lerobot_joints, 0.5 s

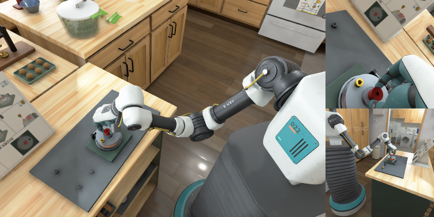R joints 27 11 103 -7 -96 25, 528 -335 99, 0 0 -100, 87 -50 0, 9, tips 15 30 125, 17 63 126, 7 45 70, -10 42 62, -22 40 56. Torso joints 365. Camera 505 149 798, -24 -59 -77, -95 31 6
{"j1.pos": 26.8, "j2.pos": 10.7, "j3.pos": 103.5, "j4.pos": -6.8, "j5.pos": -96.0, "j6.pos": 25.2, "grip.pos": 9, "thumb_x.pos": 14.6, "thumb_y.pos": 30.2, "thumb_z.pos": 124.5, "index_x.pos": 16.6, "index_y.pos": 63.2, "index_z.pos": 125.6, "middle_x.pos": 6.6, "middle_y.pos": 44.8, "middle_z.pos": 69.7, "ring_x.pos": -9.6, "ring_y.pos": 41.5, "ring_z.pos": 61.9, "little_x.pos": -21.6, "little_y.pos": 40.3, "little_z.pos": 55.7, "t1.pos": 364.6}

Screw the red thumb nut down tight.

{"j1.pos": 26.8, "j2.pos": 10.7, "j3.pos": 103.4, "j4.pos": -6.8, "j5.pos": -96.0, "j6.pos": 25.3, "grip.pos": 16, "thumb_x.pos": 8.5, "thumb_y.pos": 26.6, "thumb_z.pos": 124.4, "index_x.pos": 22.8, "index_y.pos": 67.1, "index_z.pos": 125.7, "middle_x.pos": 6.6, "middle_y.pos": 44.7, "middle_z.pos": 68.9, "ring_x.pos": -9.7, "ring_y.pos": 41.5, "ring_z.pos": 61.2, "little_x.pos": -21.3, "little_y.pos": 40.4, "little_z.pos": 55.8, "t1.pos": 364.6}
